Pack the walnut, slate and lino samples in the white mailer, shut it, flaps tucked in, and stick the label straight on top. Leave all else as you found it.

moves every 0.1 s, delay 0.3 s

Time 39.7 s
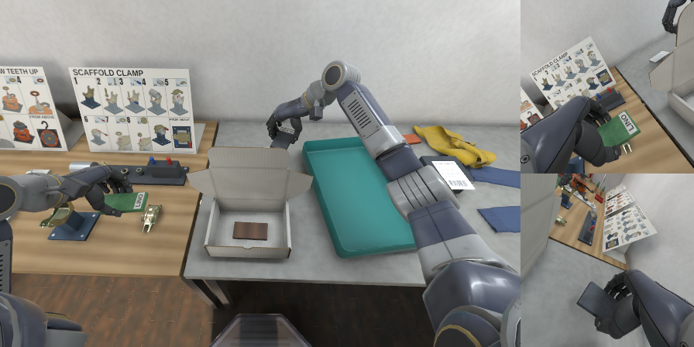C550 R520611381498600501408498540044t515517624i521577625m504577625r487576622l473573609e578585308 L418609322518598504499505400045t516487624i521426625m504428625r488429621l472431609e396612238 E500550

hold
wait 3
R501500498
hold
hold
hold
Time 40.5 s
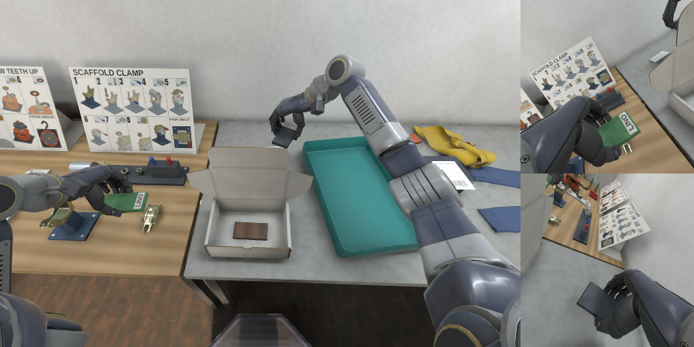C550 R521609381498600501410498543044t515517624i521577625m504577625r487576622l473573609e578585308 L418609322518598504499505400045t516487624i521426626m504428625r488429621l472431609e396612237 E500550

Lt500480497r500502500 B496499495
B486495481
B473491464
R504496495 B462488450
B456487443
B458488445
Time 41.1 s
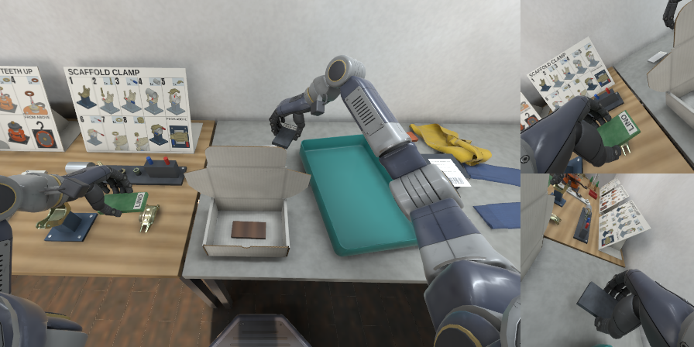C551 R522610381499600500410499543044t515517624i521577625m504577625r487576622l473573609e580585306 L418610322518598504499504400045t515487624i521427625m504428625r487429622l472431609e397612236 E500550

B467490456
B480494472
hold
hold
hold
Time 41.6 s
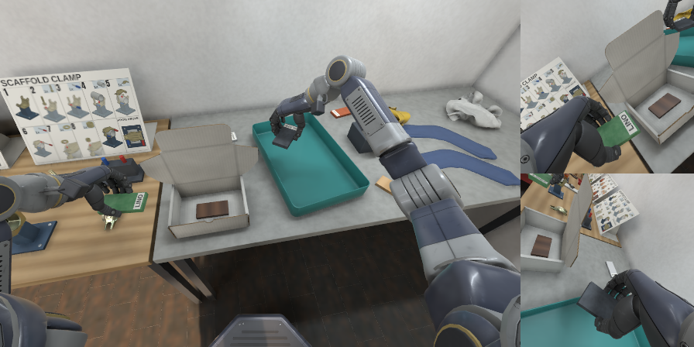C550 R521609382498600501410498543044t515517624i521577625m504577625r487576622l473573609e579585307 L417608323517598505499505400045t515487624i521427625m504428625r487429622l472431609e395612239 E500550

hold
hold
hold
hold
hold
